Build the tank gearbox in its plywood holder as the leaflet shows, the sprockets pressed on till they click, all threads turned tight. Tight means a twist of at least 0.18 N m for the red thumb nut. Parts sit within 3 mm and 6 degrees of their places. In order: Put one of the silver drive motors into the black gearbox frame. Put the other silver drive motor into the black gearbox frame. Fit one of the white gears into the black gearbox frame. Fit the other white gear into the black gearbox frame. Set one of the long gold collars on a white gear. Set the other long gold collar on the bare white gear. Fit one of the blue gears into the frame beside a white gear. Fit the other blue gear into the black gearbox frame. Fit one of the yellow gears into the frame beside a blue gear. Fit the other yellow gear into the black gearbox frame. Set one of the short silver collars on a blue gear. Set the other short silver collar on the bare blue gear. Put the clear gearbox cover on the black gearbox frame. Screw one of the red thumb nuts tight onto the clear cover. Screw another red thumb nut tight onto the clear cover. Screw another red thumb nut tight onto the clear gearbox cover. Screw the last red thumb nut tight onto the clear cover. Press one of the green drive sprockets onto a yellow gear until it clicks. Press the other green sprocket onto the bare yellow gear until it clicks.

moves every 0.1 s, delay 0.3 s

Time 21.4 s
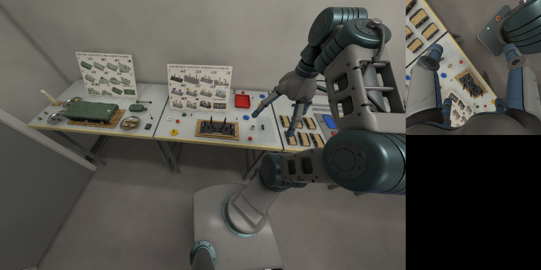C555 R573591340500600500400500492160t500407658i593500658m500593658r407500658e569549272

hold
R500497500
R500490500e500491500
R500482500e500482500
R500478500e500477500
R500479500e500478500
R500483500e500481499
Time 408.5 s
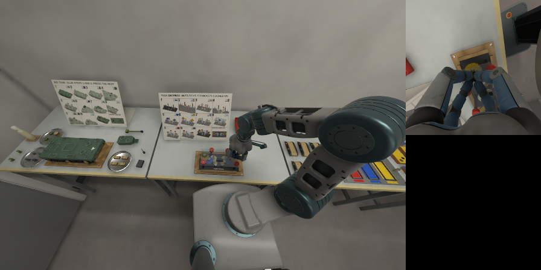C555 R544661332500600500410500457025t500477658i521500657m500522657r479500657e572548287

R500499500
R502492500
R505483499t500494500i506500500m500506500r494500500
R513473496t500482500i518500500m500518500r482500500
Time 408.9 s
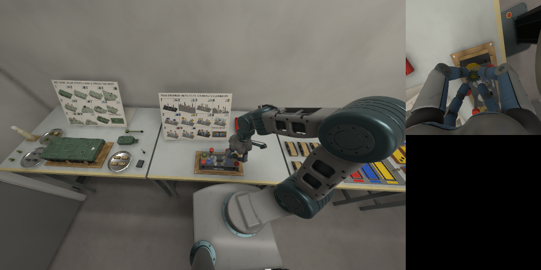C555 R544661332500600500410500457035t500473657i527500657m500527657r473500657e572548286

R521466493t500473500i527500500m500527500r473500500
R527460491i522500500m500522500
R530457490
R531457490
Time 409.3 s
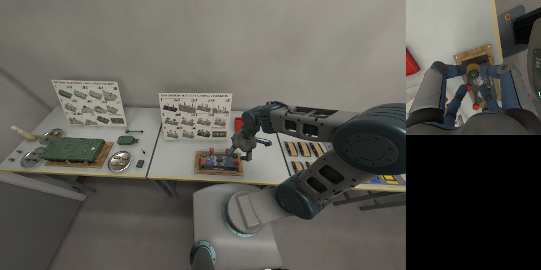C555 R549650331500600500410500457065t500457658i541500658m500541658r459500658e578546277

R530462490
R523476492
R516490494
R508498498
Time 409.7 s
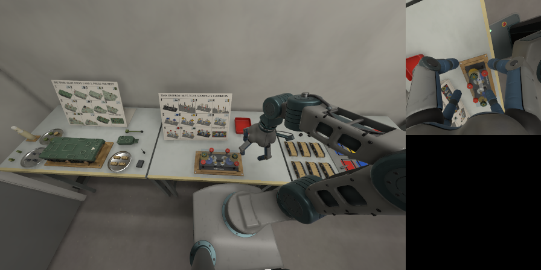C555 R562633327499600501410500457089t500445657i554500657m500554657r446500657e583547261

hold
hold
hold
hold
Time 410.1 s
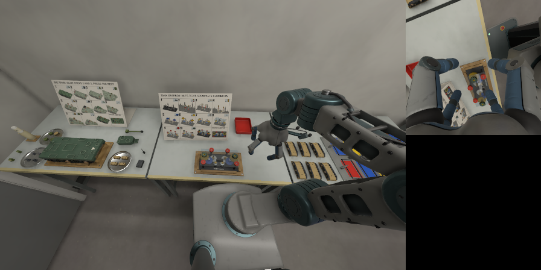C555 R566630325500600500410500457090t500445657i554500657m500554657r446500657e584547258

hold
hold
hold
hold
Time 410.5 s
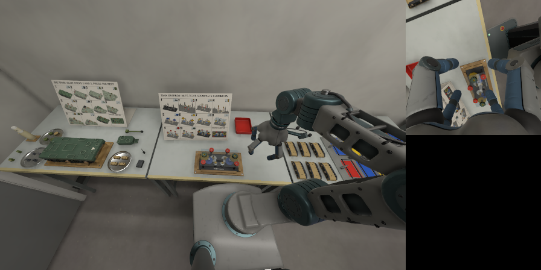C555 R566630325500600500410500457090t500445657i554500657m500554657r446500657e584547258

hold
hold
hold
hold
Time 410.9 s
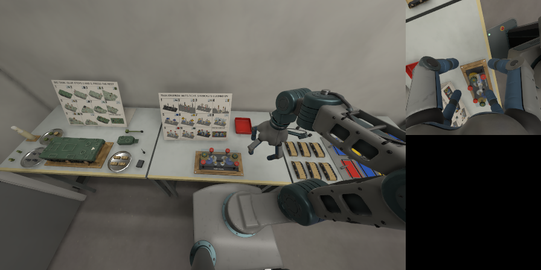C555 R566631325500600500410500457090t500445657i554500657m500554657r446500657e584547258

done
